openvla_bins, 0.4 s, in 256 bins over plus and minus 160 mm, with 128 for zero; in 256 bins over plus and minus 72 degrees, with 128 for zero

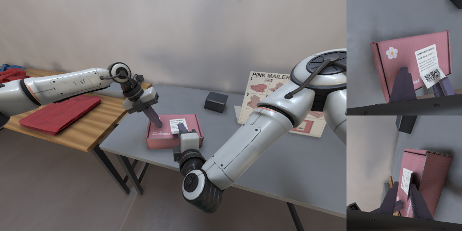R 31 61 473, -10 -34 93, 3 94 35, 30. L -63 40 524, 43 68 59, 90 -33 -28, 0. Base. Head 0 40. Camera 1237, 0 -77 -64

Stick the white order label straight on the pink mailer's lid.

127 129 129 121 129 127 28 128 128 128 128 128 128 0 128 128 128 128 128
